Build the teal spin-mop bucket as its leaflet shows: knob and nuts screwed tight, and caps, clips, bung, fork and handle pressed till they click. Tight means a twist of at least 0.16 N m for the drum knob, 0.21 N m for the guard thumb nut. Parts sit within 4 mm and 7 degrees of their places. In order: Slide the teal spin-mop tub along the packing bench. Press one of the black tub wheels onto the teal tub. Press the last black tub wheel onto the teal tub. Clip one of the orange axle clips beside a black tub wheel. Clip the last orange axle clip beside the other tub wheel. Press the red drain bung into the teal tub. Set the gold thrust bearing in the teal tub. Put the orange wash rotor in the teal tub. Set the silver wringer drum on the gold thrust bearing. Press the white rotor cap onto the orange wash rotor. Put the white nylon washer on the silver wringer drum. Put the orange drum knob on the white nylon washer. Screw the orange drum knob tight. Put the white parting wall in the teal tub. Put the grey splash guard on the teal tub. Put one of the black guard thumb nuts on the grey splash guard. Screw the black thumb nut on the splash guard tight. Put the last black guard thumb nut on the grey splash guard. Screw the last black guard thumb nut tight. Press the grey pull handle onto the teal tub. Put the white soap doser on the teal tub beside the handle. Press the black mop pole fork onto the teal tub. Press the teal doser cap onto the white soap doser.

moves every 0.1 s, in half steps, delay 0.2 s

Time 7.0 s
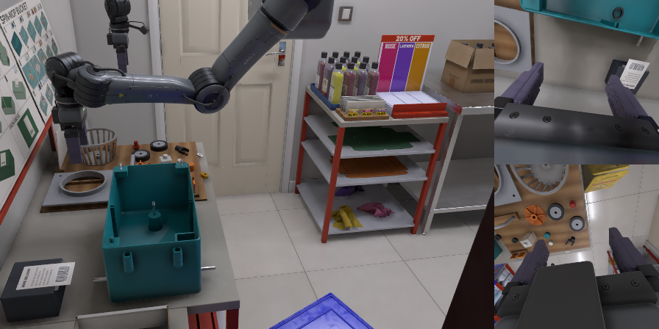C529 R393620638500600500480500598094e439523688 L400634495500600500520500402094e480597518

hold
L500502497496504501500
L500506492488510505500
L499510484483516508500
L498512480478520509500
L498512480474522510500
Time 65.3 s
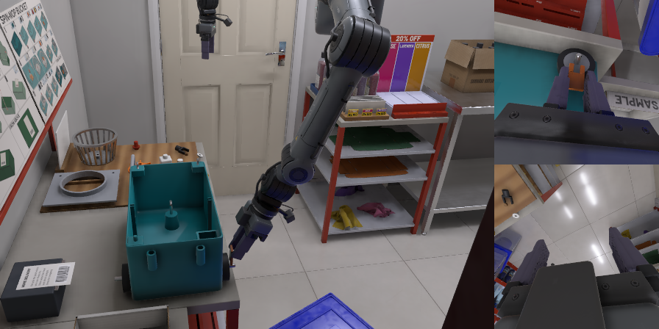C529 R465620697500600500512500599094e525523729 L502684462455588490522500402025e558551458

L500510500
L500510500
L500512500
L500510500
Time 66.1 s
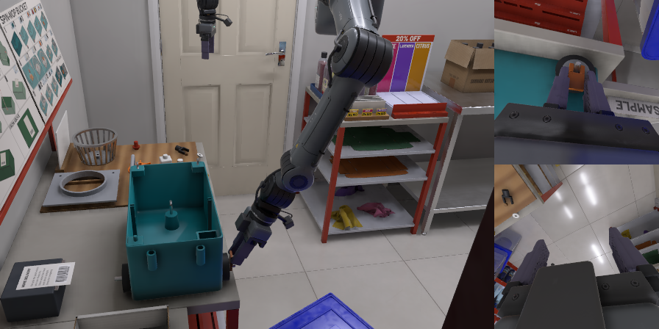C529 R465621697500600500512500599094e525523729 L501689462454588490522500402025e561557459

L501512501
L503514500500500500500
L501518501
L503522500
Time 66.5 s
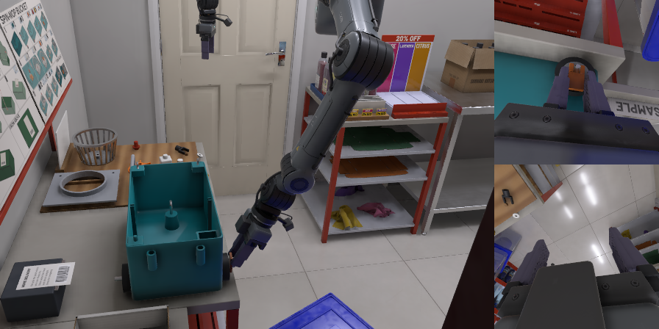C529 R465621696500600500512500599094e525523729 L501690462454588490522500402025e561559460

L504526502
L504530502
L504532502
L503500503500500497500
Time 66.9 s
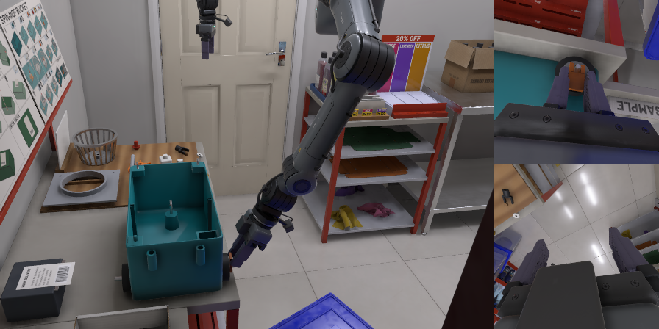C529 R465621696500600500512500599094e525523729 L501691462452587490521501402025e562560460

hold
hold
hold
hold
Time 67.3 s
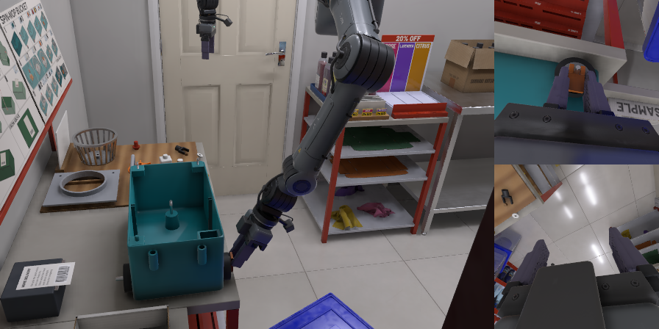C529 R465621697500600500512500599094e525523729 L501691463452587490521501402025e562560460

hold
L500498497500500497510
hold
L500498497500500497500
hold
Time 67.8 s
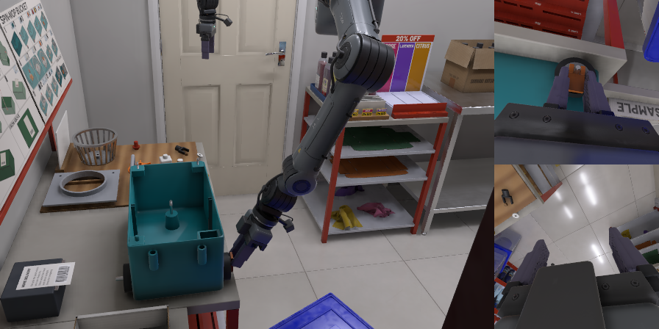C529 R465620697500600500512500599094e525523729 L501691463453588490521501402025e562560460

hold
hold
hold
hold
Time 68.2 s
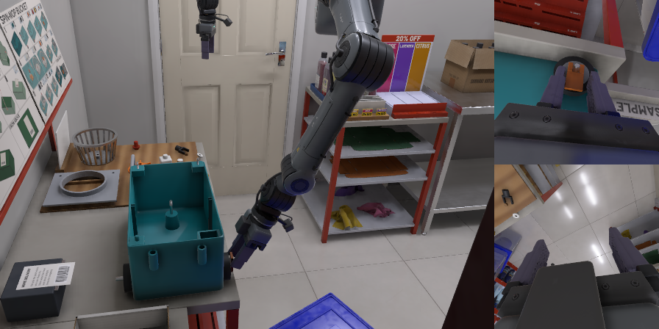C529 R465620697500600500512500599094e525523729 L501691462453588490521500402035e562559460

hold
L512478505
L522454513500498503509
L510444532
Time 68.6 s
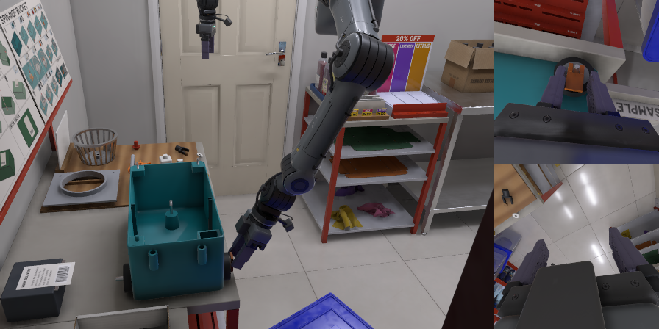C529 R465620697500600500512500599094e525523729 L502690462454588490521500402035e562559460

L488444559
R499500501 L472442573
L469442576
L470444575
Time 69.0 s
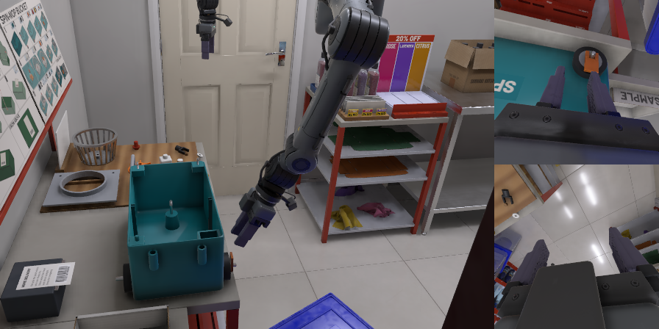C529 R465620697500600500512500599094e525523729 L502678472453588490522500402043e557547457

L469448571
L472456565499502499500
L472460565
L472464573
